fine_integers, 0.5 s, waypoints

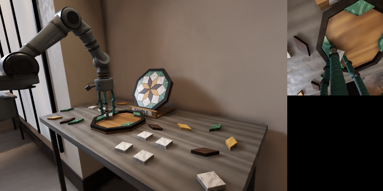R 559 -66 41, 1 0 -100, 37 -93 0, 58. Base. Camera 76 -834 317, 70 68 -21, 69 -72 -6
55866,-6609,4059,30829,5983,81,5809,0,0,0

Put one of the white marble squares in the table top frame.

55862,-6611,4099,30801,6123,84,7320,0,-28,0
